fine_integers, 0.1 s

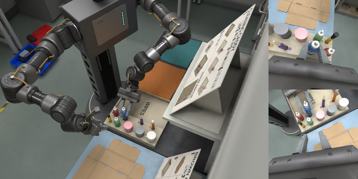R 501 -361 175, -7 56 -83, 99 13 0, 36. L 470 -214 91, 26 -65 -71, -92 -38 1, 29. Base. Camera 1125 -572 1253, -50 34 -80, 64 77 -8
50095,-36057,17521,-17405,-19887,-5380,3573,46962,-21402,9083,21330,-14242,8732,2876,0,0,0

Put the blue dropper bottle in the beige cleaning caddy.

50089,-36034,17529,-17406,-19888,-5377,3573,46915,-21347,8661,21331,-14238,8739,2560,1,0,-2
